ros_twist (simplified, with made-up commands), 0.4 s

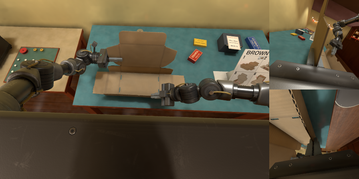R 369 -95 71, 20 64 -74, -97 2 -24, 3. L 565 100 138, -1 -100 0, -99 1 14, 2. Base. Camera 107 2 747, 40 1 -92, 3 -100 0

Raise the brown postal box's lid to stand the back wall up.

right_twist: {linear: {x: -0.002, y: 0.001, z: 0.001}, angular: {x: 0.00, y: 0.00, z: -0.01}}
right_gripper: {position: 0.025}
left_twist: {linear: {x: 0.000, y: 0.000, z: 0.000}, angular: {x: 0.00, y: 0.00, z: 0.00}}
left_gripper: {position: 0.000}
cmd_vel: {linear: {x: 0.000, y: 0.000}, angular: {z: 0.000}}
